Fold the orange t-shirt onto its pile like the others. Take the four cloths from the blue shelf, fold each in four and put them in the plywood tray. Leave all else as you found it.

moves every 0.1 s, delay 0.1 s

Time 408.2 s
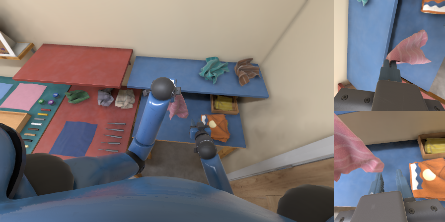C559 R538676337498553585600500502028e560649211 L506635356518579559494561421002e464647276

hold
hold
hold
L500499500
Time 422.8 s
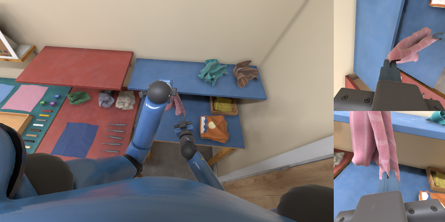C559 R520674348493529595593467517002e561651221 L499634358514575565495566425002e461648273

R506479505502494485500 L491494502503499501500
R503478504503494486500 L492494502503499501500
R501477503504494486500 L492494502503500501500
R499475503504494486500 L491493503503500501500
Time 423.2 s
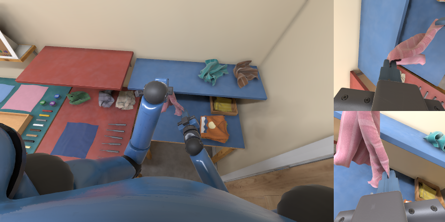C559 R523666349491529595583450523002e560651220 L496632358512572568495569428002e460649273

R499473504504495486500 L490492503503500500500
R501471505503496485500 L489492503503500500500
R502469507501497485500 L488492503503499500500
R503470507499498485500 L487492504503499500500
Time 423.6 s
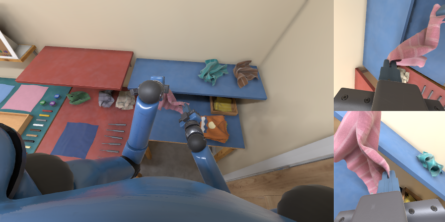C559 R523653351490526596566430526002e559652223 L491628360511569571495572431002e459649273

R503472506498498485500 L485491504503500500500
R503474506497498485500 L485491504503500501500
R503476505496498485500 L485491504503500501500
R503479504495498485500 L486491503503500500500
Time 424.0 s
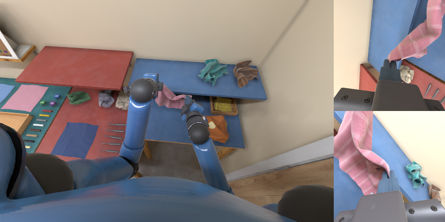C559 R524642354493531595550419530002e556653229 L485625362511566574495575434002e457649273

R502482503495497485500 L486491503503499500500
R502483504495497486500 L486491503504499501500
R501482505496497486500 L487490503504500501500
R497477506496497486500 L487490503504500500500
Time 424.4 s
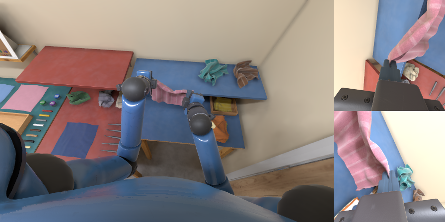C559 R525633356497540592527412539002e551653241 L478621363510562578494578438002e455649274

R494473507496497487500 L486489503504499500500
R492470507497497489500 L486489503505499501500
R491470506497498490500 L488489503505500501500
R493475504498499493500 L490492502504500500500
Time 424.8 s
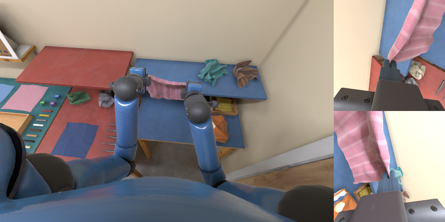C559 R522620359501545589508411545002e544650257 L472616365509557582494582444002e453649274

R495482502498499495500 L493494501
R498491500 L497496500501499500500
R500497500
hold
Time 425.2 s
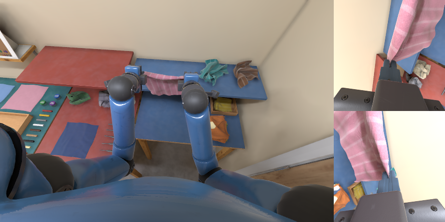C559 R521614360503547588502412547002e541649262 L470614365509555583495584446002e453649275

hold
hold
hold
hold
